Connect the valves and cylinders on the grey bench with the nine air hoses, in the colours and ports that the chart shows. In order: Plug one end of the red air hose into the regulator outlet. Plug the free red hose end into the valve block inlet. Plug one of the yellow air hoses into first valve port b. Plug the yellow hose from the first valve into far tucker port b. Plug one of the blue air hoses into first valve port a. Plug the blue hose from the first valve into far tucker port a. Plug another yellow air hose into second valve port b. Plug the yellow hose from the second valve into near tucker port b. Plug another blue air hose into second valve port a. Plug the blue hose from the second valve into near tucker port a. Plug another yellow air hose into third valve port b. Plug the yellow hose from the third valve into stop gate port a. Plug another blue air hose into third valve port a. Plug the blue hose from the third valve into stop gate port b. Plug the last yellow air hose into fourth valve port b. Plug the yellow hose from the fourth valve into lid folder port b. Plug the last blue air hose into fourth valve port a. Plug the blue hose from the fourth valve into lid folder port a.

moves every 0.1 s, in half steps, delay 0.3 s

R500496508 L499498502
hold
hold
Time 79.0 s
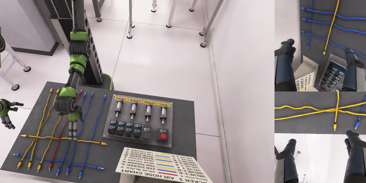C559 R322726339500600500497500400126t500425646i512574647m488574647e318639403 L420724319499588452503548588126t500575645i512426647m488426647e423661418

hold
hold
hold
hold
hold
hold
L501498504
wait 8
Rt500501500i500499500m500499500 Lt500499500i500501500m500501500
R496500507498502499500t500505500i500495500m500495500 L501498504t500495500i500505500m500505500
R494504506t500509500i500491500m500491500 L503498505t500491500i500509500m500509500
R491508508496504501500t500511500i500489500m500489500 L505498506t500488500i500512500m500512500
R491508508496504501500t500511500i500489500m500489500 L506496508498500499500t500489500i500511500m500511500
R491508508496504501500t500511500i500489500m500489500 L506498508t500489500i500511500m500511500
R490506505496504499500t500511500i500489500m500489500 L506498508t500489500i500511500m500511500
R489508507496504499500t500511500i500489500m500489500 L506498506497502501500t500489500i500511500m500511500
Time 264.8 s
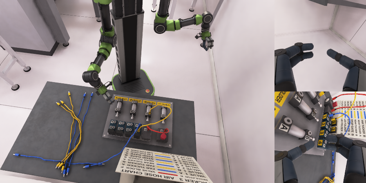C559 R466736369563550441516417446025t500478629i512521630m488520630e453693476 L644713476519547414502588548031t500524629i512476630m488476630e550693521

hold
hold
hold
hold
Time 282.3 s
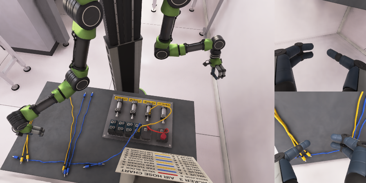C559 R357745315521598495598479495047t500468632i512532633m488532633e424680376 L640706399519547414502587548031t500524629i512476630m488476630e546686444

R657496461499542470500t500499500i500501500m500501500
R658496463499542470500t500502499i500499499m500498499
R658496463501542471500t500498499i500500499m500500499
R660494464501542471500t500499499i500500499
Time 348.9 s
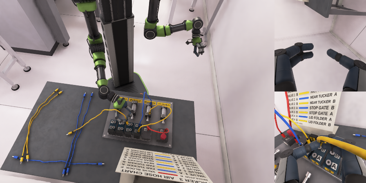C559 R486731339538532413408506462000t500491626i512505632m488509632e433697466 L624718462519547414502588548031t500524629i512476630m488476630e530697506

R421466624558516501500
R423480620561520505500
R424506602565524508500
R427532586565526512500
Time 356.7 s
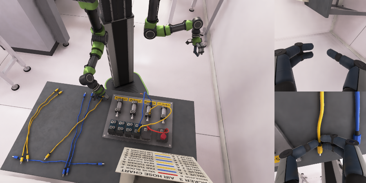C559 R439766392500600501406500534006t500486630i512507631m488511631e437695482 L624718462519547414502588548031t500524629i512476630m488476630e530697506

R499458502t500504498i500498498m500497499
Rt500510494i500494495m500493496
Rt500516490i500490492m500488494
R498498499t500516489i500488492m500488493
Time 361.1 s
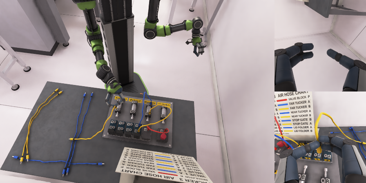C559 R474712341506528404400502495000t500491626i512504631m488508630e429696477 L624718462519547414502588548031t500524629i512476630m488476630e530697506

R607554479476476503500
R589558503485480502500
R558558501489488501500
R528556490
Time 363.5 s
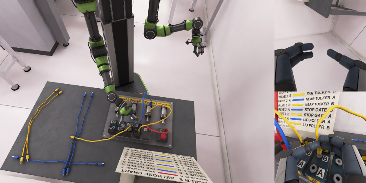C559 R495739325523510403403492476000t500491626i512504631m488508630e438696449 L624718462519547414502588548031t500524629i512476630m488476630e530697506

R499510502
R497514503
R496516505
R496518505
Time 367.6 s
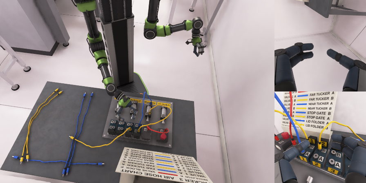C559 R492732341523512403403492476061t500461639i512538640m488539640e431697467 L624718462519547414502588548031t500524629i512476630m488476630e530697506

R467502611505492506500t500501497i500497494m500497494
R472506583510488509500t500504493i500496493m500496493
R476510555513486512500t500509488i500492488m500492488
R483514528515486513500t500511487i500489489m500489489
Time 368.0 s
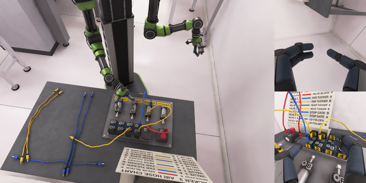C559 R487731360525513404404491474069t500456645i512542645m488542645e424694484 L624718462519547414502588548031t500524629i512476630m488476630e530697506

R484518512517486514500t500511491i500489492m500489492
R485520502518486516500t500511495i500490496m500490496
R484520497519486519500t500504497i500498498m500498498
R487516496514490515500t500503500i500497500m500497500
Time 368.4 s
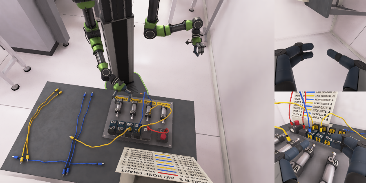C559 R484733368531522407407487466044t500468631i512530632m488530632e424692491 L624718462519547414502588548031t500524629i512476630m488476630e530697506

Rt500504499i500497499m500497499
Rt500509497i500493498m500493498
Rt500501500i500499500m500499500
Ri500500501m500500501
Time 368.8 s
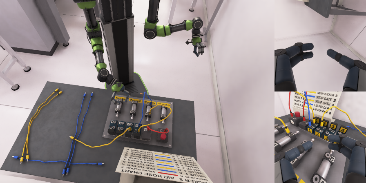C559 R482736367534532412411482459034t500474629i512525630m488525630e426693490 L624718462519547414502588548031t500524629i512476630m488476630e530697506

hold
R499494502 L499494502
R499482502e500482500 L499482502e500482500
R499464502e500464500 L499462502e500464500
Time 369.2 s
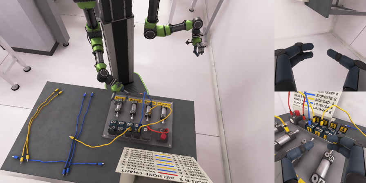C559 R482736367534532412411482459030t500476629i512523630m488523630e426693490 L624718462519547414502588548031t500524629i512476630m488476630e530697506

R497448501e500448500 L497446501e500448500
R497442501e500444500 L497442501e500444500
R497448501e501446498 L497448501e498446499
R499466502e501462498 L497466501e498460499
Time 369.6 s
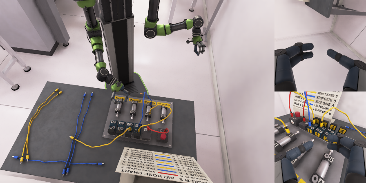C559 R482732367534532412411482459031t500475629i512523631m488523631e426689490 L624713462519547414502588548031t500524629i512476630m488476630e530693506

hold
hold
L500496500
hold
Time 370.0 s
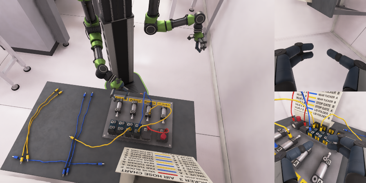C559 R482725367534533412411482459031t500475629i512523631m488523631e426682490 L624707462519547414502588548031t500524629i512476630m488476630e530686506

R497498501
hold
R497498501 B500498500
B501491500
B503479500
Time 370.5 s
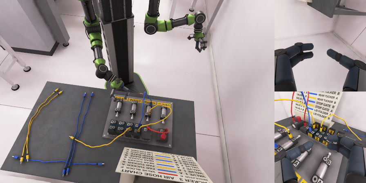C559 R482725367534533412411482459031t500475629i512523631m488523631e426682490 L624706462519547414502588548031t500524629i512476630m488476630e530686506

B506466500
B508454499
B510444499
B511438499
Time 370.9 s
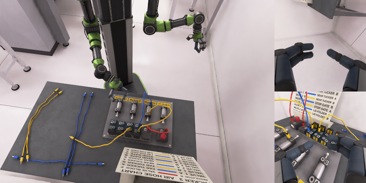C559 R477725364534532412411481459031t500475629i512523631m488523631e420682486 L619707459519547414502588548031t500524629i512476630m488476630e523686502

B511434499
B511434499
B510437499
B510443500
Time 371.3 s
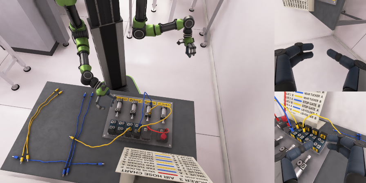C559 R454725349534533412411482459031t500475629i512523631m488523631e399682472 L597706444519547414502587548031t500524629i512476630m488476630e502686488

B508451500
B507461500
B504474499
R506496506500500500500 B502487499
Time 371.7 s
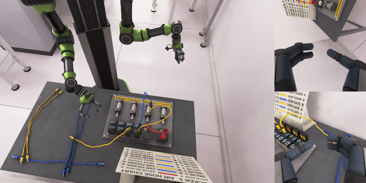C559 R433725336534533412411482459031t500475629i512523631m488523631e379682459 L576706431519547414502587548031t500524629i512476630m488476630e482686475

R506496506
hold
hold
hold
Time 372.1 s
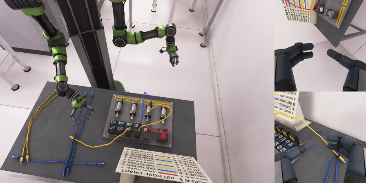C559 R427725332534533412410482459031t500475629i512523631m488523631e373682456 L570706426519547414502587548031t500524629i512476630m488476630e476686471

hold
hold
hold
hold
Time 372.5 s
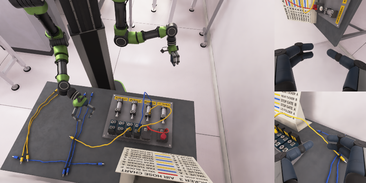C559 R428725333534533412410482459031t500475629i512523631m488523631e373682456 L571706427519547414502588548031t500524629i512476630m488476630e476686471

hold
R493512487513492512500
R482526469526482523500
R471536453539474535500
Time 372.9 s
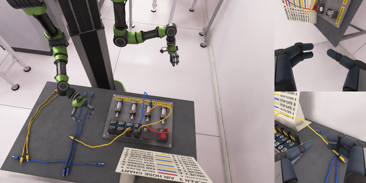C559 R428725333534533412410482459031t500475629i512523631m488523631e373682456 L571706427519547414502588548031t500524629i512476630m488476630e476686471

R460542446546470542500
R456542446551470545500
R451540449552470548500
R452536453554470548500
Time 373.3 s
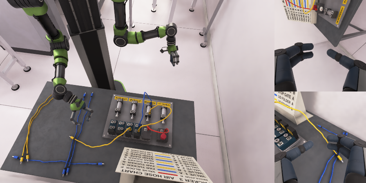C559 R425730327538552423420477445031t500475629i512523631m488523631e377684445 L571706427519547414502588548031t500524629i512476630m488476630e476686471

R450536457555468546500
R454544465555466544500
R458552474555466540500
R469560486546470533500
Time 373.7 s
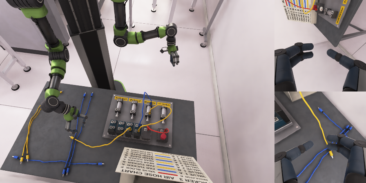C559 R417738320532579448437477426031t500475629i512523631m488523631e380686421 L571706427519547414502588548031t500524629i512476630m488476630e476686471

R478560495535476523500
R489546501521486513500
hold
hold
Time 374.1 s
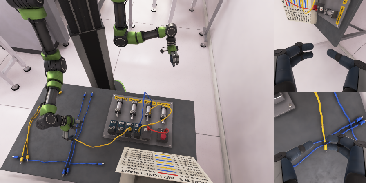C559 R411747317521595476455488412031t500475629i512523631m488523631e383682400 L571706427519547414502587548031t500524629i512476630m488476630e476686471

hold
hold
hold
hold
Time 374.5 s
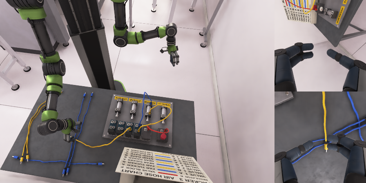C559 R411751317519596481457491410031t500475629i512523631m488523631e383681397 L571706427519547414502588548031t500524629i512476630m488476630e476686471

R505508491505498506500
R510518480508498509500
R516528469510496514500
R520532464512496514500
R520532464512496516500t500501501
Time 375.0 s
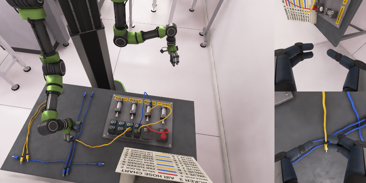C559 R411751316518597482458491410031t500475629i512523631m488523631e384680394 L571706427519547414502588548031t500524629i512476630m488476630e476686471

R518530470512498514500
R512530481507498511500
R505532491
R500536500
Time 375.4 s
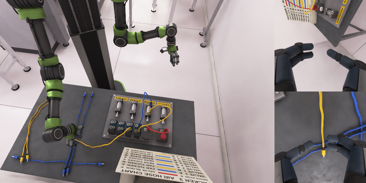C559 R414757311511599489460494408031t500476629i512523631m488523631e388673380 L571706427519547414502588548031t500524629i512476630m488476630e476686471

R497534501
R499524504
R500512500
R499504502
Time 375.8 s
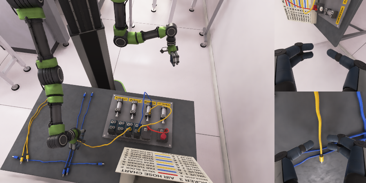C559 R415763309507599492461495408030t500476630i512523631m488523631e390668374 L571706427519547414502588548031t500524629i512476630m488476630e476686471

Rt500505500i500496500m500496500
Ri500495500m500495500
Rt500506500i500495500m500495500
Rt500506500i500495500m500495500
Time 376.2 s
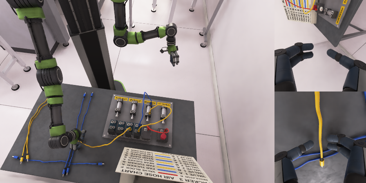C559 R415765309507599491461495408030t500476630i512523631m488523631e390667372 L571706427519547414502588548031t500524629i512476630m488476630e476686471

Rt500506500i500495500m500495500
Rt500506500i500495500m500495500
Rt500506500i500495500m500495500
Rt500506500i500495500m500495500
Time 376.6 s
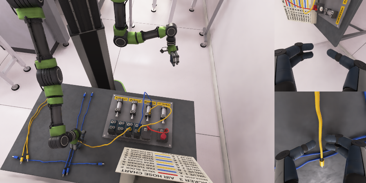C559 R415765309507599491461495408017t500483630i512517631m488517631e390667372 L571706427519547414502588548031t500524629i512476630m488476630e476686471

Rt500506500i500495500m500495500
Rt500506500i500495500m500495500
Rt500504499i500494499m500494499
Rt500501498i500494499m500494499
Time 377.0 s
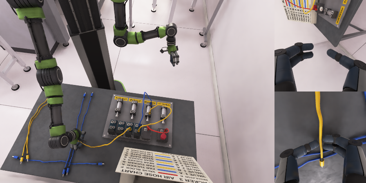C559 R415765309507599491461495408005t500490630i512512631m488512631e390667372 L571706427519547414502588548031t500524629i512476630m488476630e476686471

Rt500505497i500497498m500497498
Rt500508495i500495497m500496497
Rt500512493i500494496m500494496
Rt500512492i500492495
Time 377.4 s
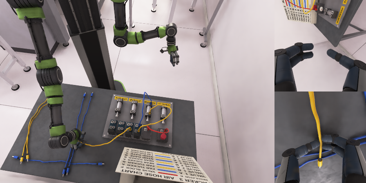C559 R415765309507599491461495408003t500490631i512510632m488510632e390667372 L571706427519547414502588548031t500524629i512476630m488476630e476686471

Rm500492496
Rt500511493
R499496502
R495486503500498500500
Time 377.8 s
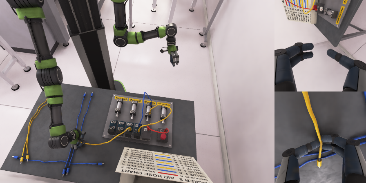C559 R415765309507599491461495408001t500492630i512510631m488510631e390667372 L571706427519547414502588548031t500524629i512476630m488476630e476686471

R488476505
R477472507500494500500
R468476509500492500500
R462484509500488500500
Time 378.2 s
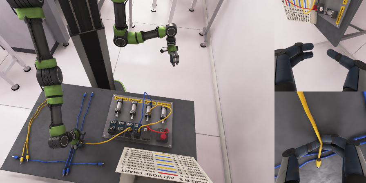C559 R415764309507599491462495408001t500492630i512510631m488510631e390668373 L571706427519547414502588548031t500524629i512476630m488476630e476686471

R457494512500488500500
R457500510500488500500
R457506512500488500500
R459508510500488500500
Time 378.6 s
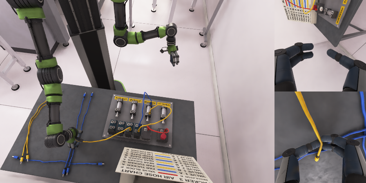C559 R410761310508599492466495406001t500492630i512510631m488510631e387671377 L571706427519547414502588548031t500524629i512476630m488476630e476686471

R461508511500490500500i500493497
R472506508t500506495i500496497m500495497
Rt500498498i500501499m500500499
Rt500493499i500504500m500503499
